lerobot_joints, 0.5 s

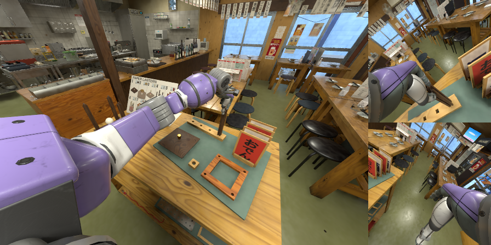R joints 85 88 -37 121 -97 82 -148, 421 -361 354, 0 0 -100, 100 0 0, 96, tips 15 -12 123, 21 106 124, 4 106 125, -13 107 122. L joints 92 30 -51 56 50 -67 16, 706 253 202, 0 0 -100, -100 2 0, 6, tips 15 -30 124, 16 -59 125, 6 -44 66, -10 -41 58. Torso joints 471. Base. Head 40 37. Camera 133 56 554, 61 51 -60, 65 -76 0
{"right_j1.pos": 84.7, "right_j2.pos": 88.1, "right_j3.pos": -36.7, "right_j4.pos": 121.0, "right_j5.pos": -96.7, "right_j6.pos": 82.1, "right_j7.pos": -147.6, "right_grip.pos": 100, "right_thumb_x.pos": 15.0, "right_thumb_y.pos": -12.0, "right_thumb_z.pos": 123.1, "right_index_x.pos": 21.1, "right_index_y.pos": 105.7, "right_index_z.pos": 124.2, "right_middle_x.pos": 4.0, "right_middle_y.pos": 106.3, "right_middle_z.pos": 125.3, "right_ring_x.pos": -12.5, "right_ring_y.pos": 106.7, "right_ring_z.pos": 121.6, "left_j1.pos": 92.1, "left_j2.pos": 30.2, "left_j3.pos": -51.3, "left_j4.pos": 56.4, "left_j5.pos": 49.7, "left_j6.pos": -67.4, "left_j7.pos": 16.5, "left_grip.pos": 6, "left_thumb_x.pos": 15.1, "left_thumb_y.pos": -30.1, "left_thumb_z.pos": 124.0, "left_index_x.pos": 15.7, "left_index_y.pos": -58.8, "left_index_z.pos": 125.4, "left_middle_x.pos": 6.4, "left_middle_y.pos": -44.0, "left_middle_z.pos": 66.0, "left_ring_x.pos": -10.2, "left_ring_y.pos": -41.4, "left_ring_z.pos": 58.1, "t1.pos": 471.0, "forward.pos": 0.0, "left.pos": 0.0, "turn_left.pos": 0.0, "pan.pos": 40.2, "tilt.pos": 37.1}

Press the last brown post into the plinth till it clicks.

{"right_j1.pos": 84.4, "right_j2.pos": 88.2, "right_j3.pos": -37.0, "right_j4.pos": 121.0, "right_j5.pos": -96.9, "right_j6.pos": 81.9, "right_j7.pos": -147.6, "right_grip.pos": 100, "right_thumb_x.pos": 14.9, "right_thumb_y.pos": -12.0, "right_thumb_z.pos": 123.1, "right_index_x.pos": 21.1, "right_index_y.pos": 105.6, "right_index_z.pos": 124.3, "right_middle_x.pos": 3.9, "right_middle_y.pos": 106.3, "right_middle_z.pos": 125.3, "right_ring_x.pos": -12.6, "right_ring_y.pos": 106.7, "right_ring_z.pos": 121.6, "left_j1.pos": 97.2, "left_j2.pos": 30.2, "left_j3.pos": -52.0, "left_j4.pos": 56.0, "left_j5.pos": 51.8, "left_j6.pos": -71.8, "left_j7.pos": 16.1, "left_grip.pos": 0, "left_thumb_x.pos": 17.3, "left_thumb_y.pos": -44.8, "left_thumb_z.pos": 119.8, "left_index_x.pos": 17.8, "left_index_y.pos": -45.2, "left_index_z.pos": 120.3, "left_middle_x.pos": 6.4, "left_middle_y.pos": -44.5, "left_middle_z.pos": 63.0, "left_ring_x.pos": -10.2, "left_ring_y.pos": -42.2, "left_ring_z.pos": 56.0, "t1.pos": 472.3, "forward.pos": 0.0, "left.pos": 0.1, "turn_left.pos": 0.0, "pan.pos": 40.3, "tilt.pos": 37.1}
